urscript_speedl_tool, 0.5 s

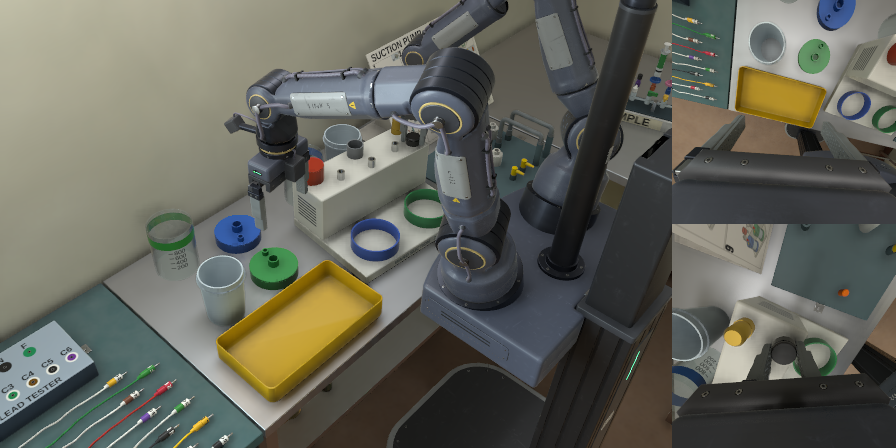R 185 958 1388, 0 100 0, 94 0 -34, 34. L -97 803 956, 0 100 0, 56 0 83, 110. Base. Camera 1121, 0 66 75, 100 0 0

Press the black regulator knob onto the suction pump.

speedl(in_tool([-0.002, 0.000, 0.000, 0.00, 0.00, 0.00]), a=5) # right
rq_move(139) # right
speedl(in_tool([-0.001, 0.000, 0.000, 0.00, 0.00, 0.00]), a=5) # left
rq_move(0) # left
set_base([0.000, 0.000, 0.000])
